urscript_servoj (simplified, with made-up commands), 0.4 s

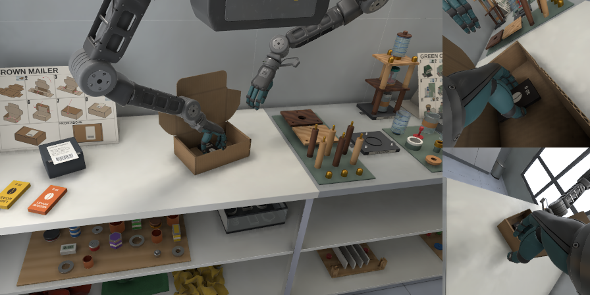R joints 45 63 -102 120 82 -39 -84, 206 -161 163, 11 7 -99, -60 80 -1, 41, tips 15 19 124, 21 75 126, 4 75 126, -12 76 122. L joints 0 38 -74 98 20 -25 -14, 156 42 21, 0 0 -100, -20 98 0, 55, tips 15 -12 124, 21 -82 126, 4 -82 126, -13 -81 122. Torso joints 609. Base. Camera -872 456 762, 77 -33 -55, -37 -93 5
right: servoj([0.7810, 1.1055, -1.7774, 2.0987, 1.4282, -0.6798, -1.4721])
right: rq_move(145)
right: set_thumb([0.015, 0.019, 0.124])
right: set_index([0.021, 0.075, 0.126])
right: set_middle([0.004, 0.075, 0.126])
right: set_ring([-0.012, 0.076, 0.122])
left: servoj([0.0070, 0.6657, -1.2927, 1.7134, 0.3570, -0.4393, -0.2366])
left: rq_move(108)
left: set_thumb([0.015, -0.012, 0.124])
left: set_index([0.021, -0.082, 0.126])
left: set_middle([0.004, -0.082, 0.126])
left: set_ring([-0.013, -0.081, 0.122])
set_torso([0.609])
set_base([0.000, 0.000, 0.0000])

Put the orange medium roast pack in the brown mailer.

right: rq_move(144)
right: set_thumb([0.015, 0.018, 0.124])
right: set_ring([-0.013, 0.076, 0.122])
left: servoj([0.0083, 0.6653, -1.2946, 1.7096, 0.3594, -0.4368, -0.2378])
left: rq_move(52)
left: set_thumb([0.015, -0.001, 0.124])
left: set_index([0.021, -0.092, 0.125])
left: set_middle([0.004, -0.093, 0.125])
left: set_ring([-0.013, -0.093, 0.121])
set_base([0.000, 0.000, 0.0001])
